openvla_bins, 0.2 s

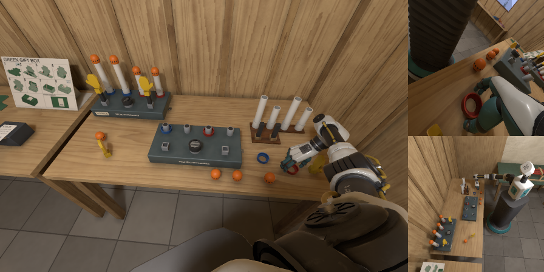R 414 145 804, 0 66 75, -98 13 -12, 69, tips 15 5 125, 24 89 126, 6 89 126, -10 40 66, -22 39 59. Base. Head -25 48. Camera 721, 0 -66 -75

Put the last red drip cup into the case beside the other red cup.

127 130 130 128 129 127 184 128 128 128 128 128 128 128 128 128 128 128 128 128 128 128 128 128 128 128 128
